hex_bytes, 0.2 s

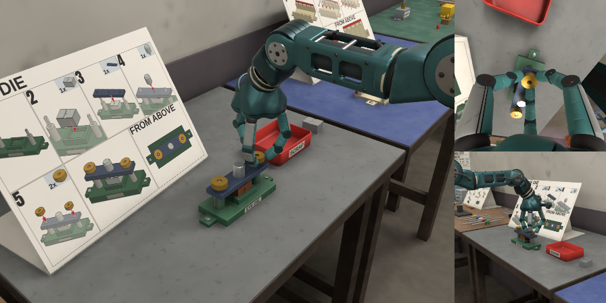R 58 470 768, 1 100 0, 61 0 -79, 27, tips 0 -23 151, 18 10 151, -19 11 151. Base. Camera 549, 0 52 86, 100 0 0

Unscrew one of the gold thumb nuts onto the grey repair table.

8048087E27FD7FEA6CCC48007D580C8178068077E881B804800800800
